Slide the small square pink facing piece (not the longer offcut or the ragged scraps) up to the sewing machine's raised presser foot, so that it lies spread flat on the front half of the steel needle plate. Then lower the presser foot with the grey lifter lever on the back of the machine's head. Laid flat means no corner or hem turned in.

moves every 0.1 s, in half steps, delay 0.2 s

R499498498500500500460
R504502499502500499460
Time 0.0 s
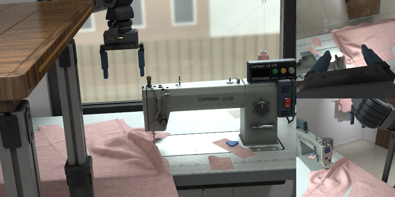C518 R475597597499600500400499499094e408558651

R513510499504498500460
R528526500507496502500
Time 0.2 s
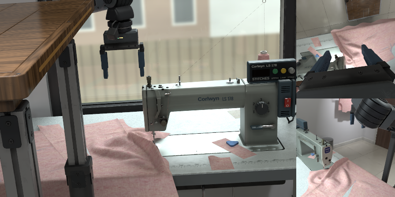C518 R475597597499600500400499499094e408559651

R544542502510494503460
R557556504513492501460
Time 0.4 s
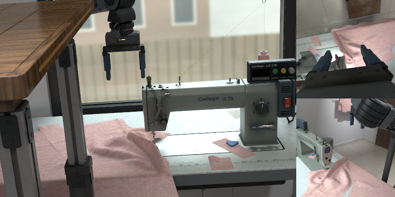C518 R478600597499600503400499498080e411559651

R566564505517492500462
R571568505518492502500
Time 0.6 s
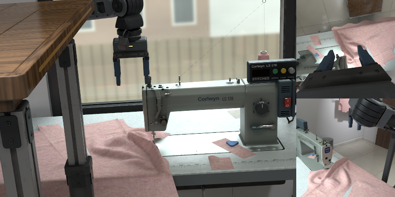C518 R484606597498600507400498495062e417559649

R571570505518492502500
R573570506518490502500
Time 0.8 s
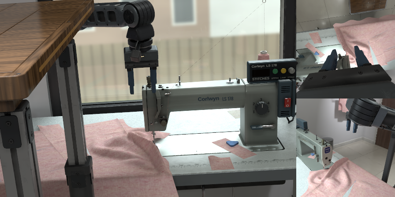C518 R493616598496599515400497491039e425561647

R571568507518490502500
R571568505518490502500
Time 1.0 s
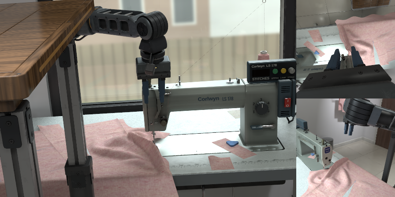C518 R499622599495598520401497488033e433563644

R572570504517492500500
R572570504517492500500
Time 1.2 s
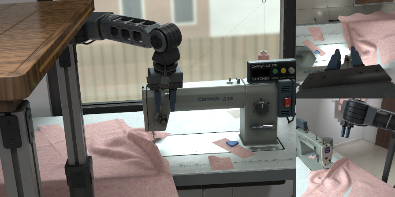C518 R507629600493596526401497485033e441565640

R571570505517492500500
R570570503518490502500
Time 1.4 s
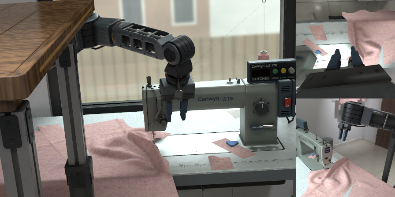C518 R516639600491594533402497481033e449569636

R572570504518490502500
R572568504517492500500e564550443
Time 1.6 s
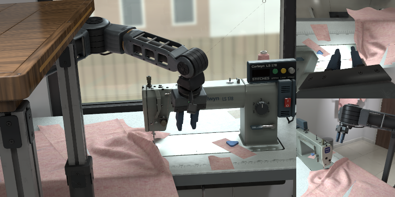C518 R522645601489592537403498478033e456573630

R570566503515494501500e559554441
R563562503513494499500
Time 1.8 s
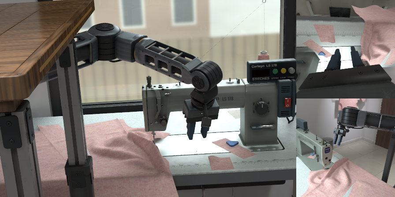C518 R531654602487589543403499474033e463578624

R557552504508496499500
R544538502504498500500
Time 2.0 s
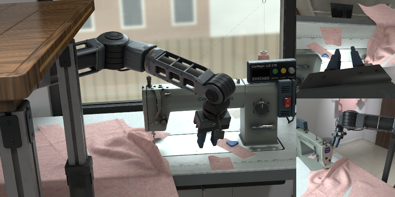C518 R537660602486588546404499472033e469584617

R527522503
R513508501
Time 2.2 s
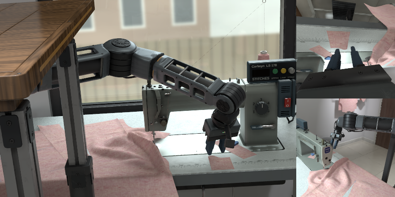C518 R542664602485587548404499471033e473587612

hold
hold
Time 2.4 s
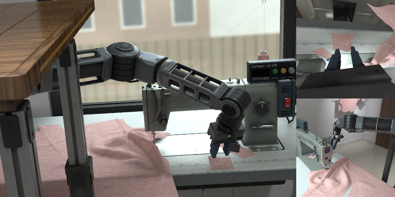C518 R543666603485586548404499471033e474588611

R499498498
hold
hold
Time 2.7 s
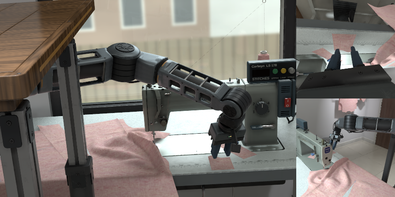C518 R544666603485587548404500471033e474589611

hold
R497494497
R497492497
R497492497
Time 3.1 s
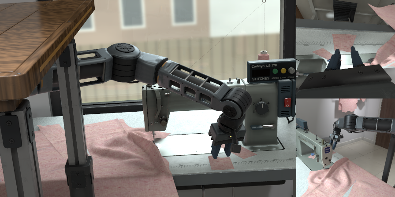C518 R544666603485587548404499472033e474589611

hold
hold
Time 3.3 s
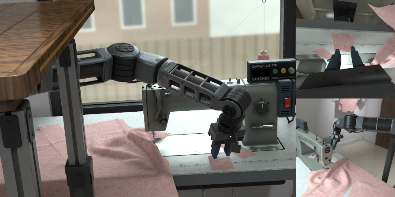C518 R543666602485587548404500471033e474588611

R498506501
R498514501
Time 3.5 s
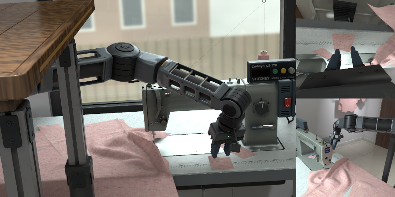C518 R543666602485587548404499471033e474588611

R498524501
R500528500
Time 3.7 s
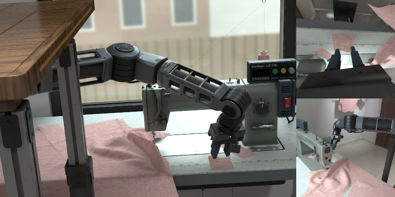C518 R543667603485587548404499471033e474589611

R500524500
R500516500
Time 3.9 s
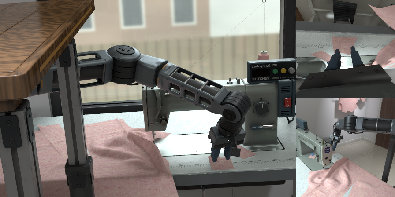C518 R543671603485587548404499471033e474591610

R499508498
R499504498
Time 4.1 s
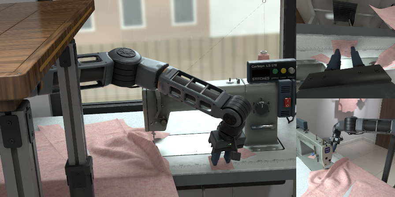C518 R543673603485587548404499471033e474593610

hold
hold
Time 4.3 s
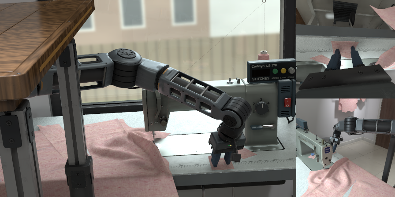C518 R544673603485587548404500471033e475593609

R492502501502500499500
R485504506
R473504515504500500500
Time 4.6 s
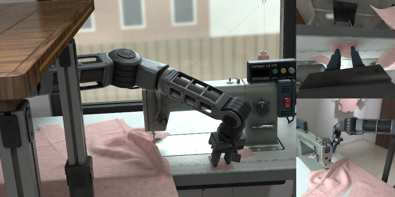C518 R543673603486586548404500471033e474593610

R462504523507500502500
R449504530508500503500
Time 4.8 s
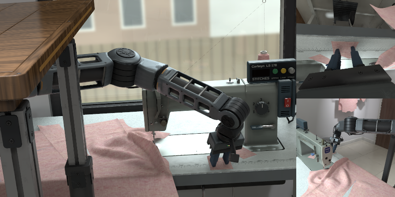C518 R541673604486586549404500471033e473592612

R443504537510498505500
R442504537512498504500
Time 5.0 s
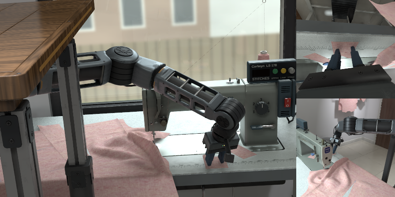C518 R535673608484584552404500472033e471591615

R440504538512500504500
R438504539510500503500
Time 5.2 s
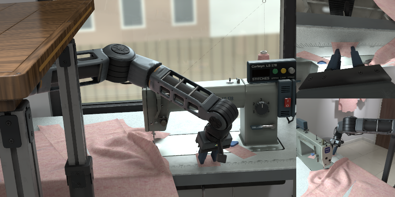C518 R531673611484582555404500471033e468590619

R440504538510500503500
R440504538510498505500
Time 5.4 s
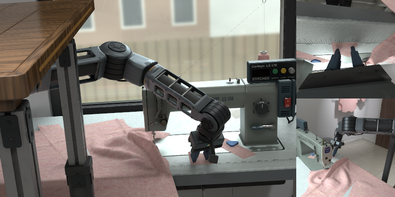C518 R524673616483579559404501471033e465588623

R439504536512498504500
R441506536510498505500
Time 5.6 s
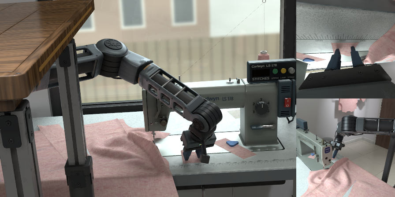C518 R518673620481576562404500471033e462587626

R444506532510500503500
R446506527507500502500
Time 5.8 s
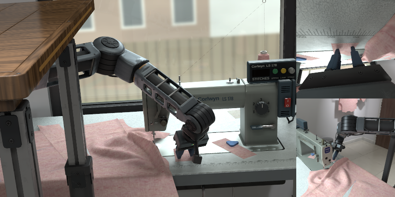C518 R514673623481574564404500471033e459586629

R450506521505500502500
R456506515505498502500
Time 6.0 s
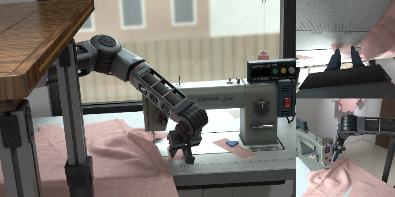C518 R509672626481572566404501471033e456585631

R459506511
R461506509503500501500
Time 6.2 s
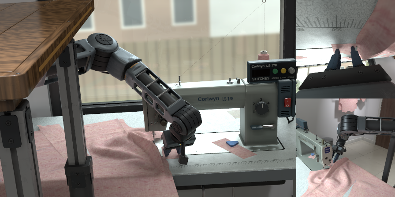C518 R505672628480571568404501471033e454584633

R459508509503500501500
R463508510503500501500e477504518
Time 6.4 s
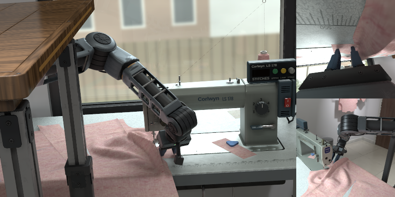C518 R501672629479570569404501471033e452583635

R466508513e479510519
R473508515501500502500
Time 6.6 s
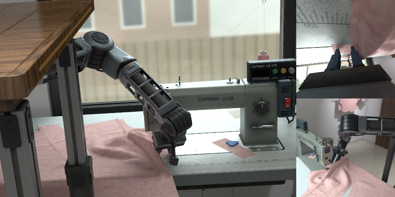C518 R497672630479569570404501471033e450583636

R479508519
R486508518500500500500
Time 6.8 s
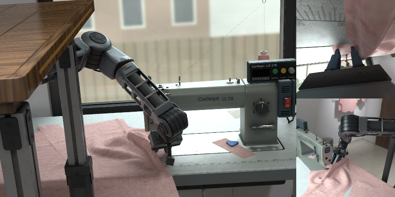C518 R495672632479568570404500471033e448583638

R487508522
R489508521
